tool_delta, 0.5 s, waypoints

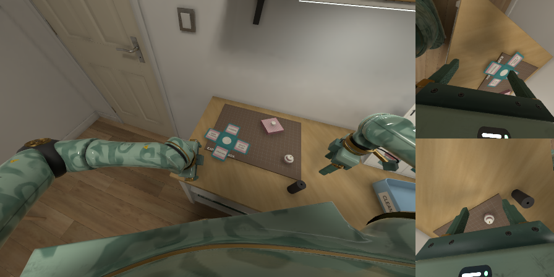R 454 490 219, 0 100 -1, -64 -1 -77, 75. L -42 496 232, 19 92 36, 9 -38 92, 110. Base. Camera 1416, 0 83 56, 100 0 0

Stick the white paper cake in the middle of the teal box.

R461498520501501462500 L471514521477502594500 B500500500
